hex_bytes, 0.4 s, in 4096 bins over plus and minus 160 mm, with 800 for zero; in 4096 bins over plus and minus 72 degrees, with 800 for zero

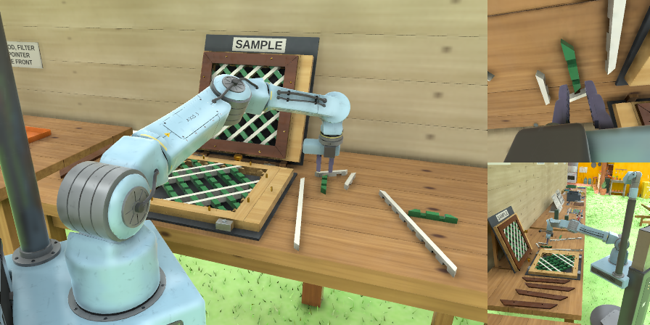R 256 458 1095, 4 99 15, -97 0 23, 23. Base. Camera 524, 0 37 93, 100 0 0

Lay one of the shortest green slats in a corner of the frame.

7D17F08D07FD818800AE9800800800
